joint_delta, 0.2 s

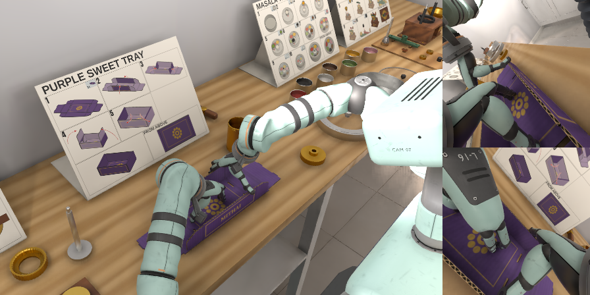R joints 94 48 -77 104 97 -95 109, 518 -70 27, -26 1 -97, 97 -2 -26, 81, tips 13 -32 88, 18 111 89, 3 111 91. L joints 62 30 -34 94 102 -95 -8, 517 17 12, 12 -3 -99, 2 100 -2, 81, tips 13 11 102, 18 -89 104, 3 -90 105. Torso joints 180. Base. Camera 45 518 784, 51 -58 -64, -72 -69 4

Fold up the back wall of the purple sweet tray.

R493498495503477504506500t501503504i500497502m500499500 L498494491484489498497492t504493502i500500500m500512503 T498 B500500500
